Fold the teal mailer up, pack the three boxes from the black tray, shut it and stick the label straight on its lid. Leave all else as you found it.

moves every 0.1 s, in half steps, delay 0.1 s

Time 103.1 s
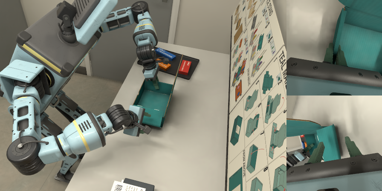C543 R513703419549571550480566427059e417673358 L531717496536593490472501404009e504650576

R506540543516502496500
R510532557514500496500 L500502500
R513516562507500498503e532504512
R514502565493500502500e551484519 L500502500
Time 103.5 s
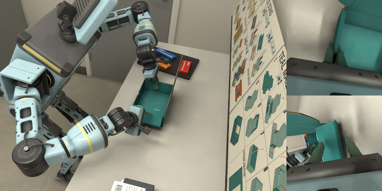C543 R515709431551565556481572433059e421676360 L531717496536593490472501404009e504650577

R515496561480502504497e563470527
R514502546471504506500e564468531
R510510530465504504492
R506516521458506502500
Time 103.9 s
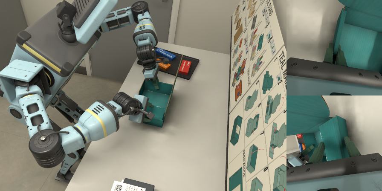C543 R518710441550577540477556421048e434670366 L531717496536593490472501404009e504650576

R504516516454506501500
R502516509465506500500
R499518502477504500500
R500520500483502501497
